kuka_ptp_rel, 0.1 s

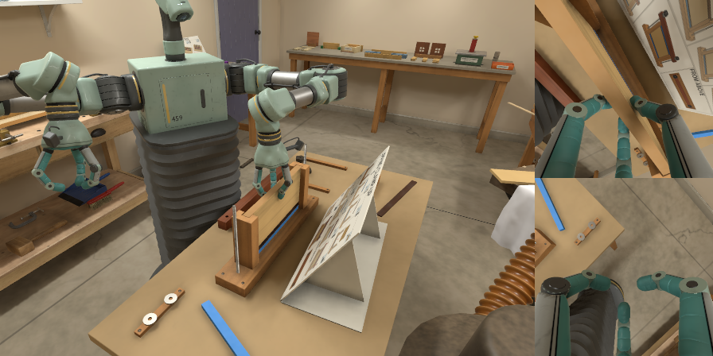R joints 117 72 -94 131 -129 121 -28, 396 -360 268, 29 -11 -95, -69 -71 -13, 40, tips 0 -28 132, 24 14 133, -24 14 133. L joints 97 26 -93 105 -125 110 73, 485 96 162, 7 5 -100, 87 49 9, 25, tips 0 18 150, 18 -11 147, -19 -11 147. Torso joints 384. Base. Camera 1142 -307 651, -75 43 -50, 50 87 0

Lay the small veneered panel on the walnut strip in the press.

R: GRIP(40.0)
L: PTP_REL {A1 -0.16, A2 -0.01, A3 -0.05, A4 -0.01, A5 -0.11, A6 -0.11, A7 0.06}
L: GRIP(10.5)
